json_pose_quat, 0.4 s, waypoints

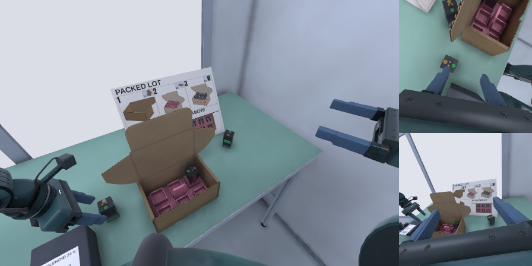R 334 -338 356, 79 61 -7, 61 -79 1, 110. L 367 195 132, 20 -40 -89, -84 -54 5, 64. Base. Camera 111 -18 571, 73 -16 -67, -21 -98 0
{"right": {"position": [0.334, -0.338, 0.356], "rotation": [0.218, -0.692, -0.238, -0.646], "gripper": 0.110}, "left": {"position": [0.367, 0.195, 0.132], "rotation": [0.131, 0.858, -0.460, 0.188], "gripper": 0.064}, "base": [0.000, 0.000, 0.000]}

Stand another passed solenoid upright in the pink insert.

{"left": {"position": [0.402, 0.239, 0.118], "rotation": [0.189, 0.776, -0.541, 0.262]}}
